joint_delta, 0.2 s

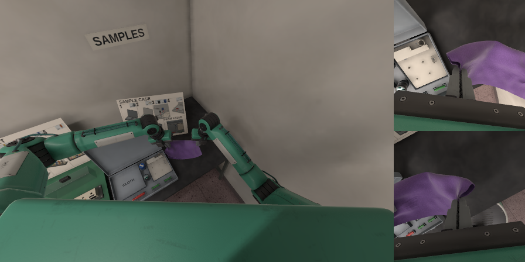R joints 25 6 -39 99 28 -102 41, 527 3 173, 8 22 -97, 9 -97 -21, 2. L joints 55 47 -81 110 63 -69 66, 514 174 169, 9 -20 -98, 6 -98 21, 2. Torso joints 816. Base. Camera 130 3 818, 60 1 -80, 2 -100 0

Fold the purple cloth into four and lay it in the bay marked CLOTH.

R500500499501500500500498 L500501500501499500502498 B487508564
